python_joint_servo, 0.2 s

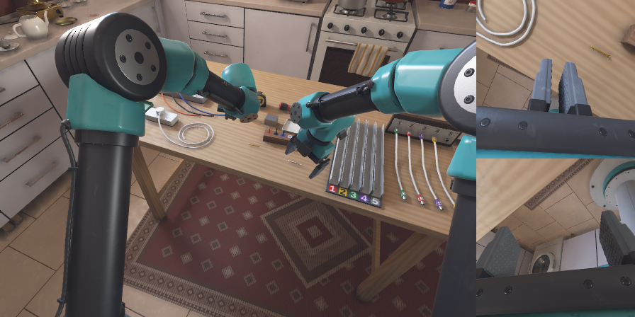R joints -18 39 104 -10 40 68, 603 -81 140, 0 23 -97, -67 -73 -17, 94. L joints -13 42 99 -67 40 69, 745 169 180, 42 22 -88, 15 -97 -17, 13. Camera 49 15 702, 68 13 -72, 18 -98 0
right.servo_j([-0.319, 0.675, 1.814, -0.177, 0.699, 1.186])
right.gripper.move(0.094)
left.servo_j([-0.230, 0.729, 1.732, -1.174, 0.695, 1.211])
left.gripper.move(0.013)

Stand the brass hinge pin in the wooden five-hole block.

right.servo_j([-0.322, 0.775, 1.643, -0.038, 0.720, 1.306])
left.servo_j([-0.196, 0.674, 1.659, -0.843, 0.743, 0.841])
